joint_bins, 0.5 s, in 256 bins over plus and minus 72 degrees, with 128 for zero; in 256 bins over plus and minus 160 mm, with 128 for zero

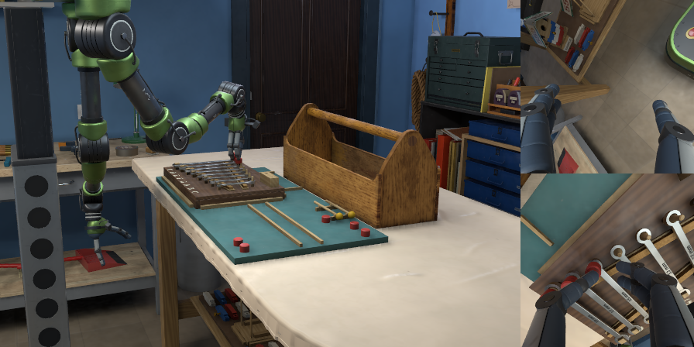R joints -35 31 82 12 -77 162, 570 152 1068, -2 -3 -100, -59 -81 4, 24, tips 0 -21 144, 12 21 146, -12 21 146. L joints 87 -5 59 -3 -71 -63, 161 452 664, 54 2 -84, -74 -47 -49, 126, tips 0 75 145, 12 -74 147, -12 -74 147. Torso joints 753. Base. Camera -151 -1919 1528, 35 91 -23, 93 -36 0

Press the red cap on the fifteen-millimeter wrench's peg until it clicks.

128 130 130 128 124 129 54 128 127 129 128 128 128 128 128 129 128 128 128 128 128 128 255 128 128 128 128 128 128 128 128 128 128 128 128 128
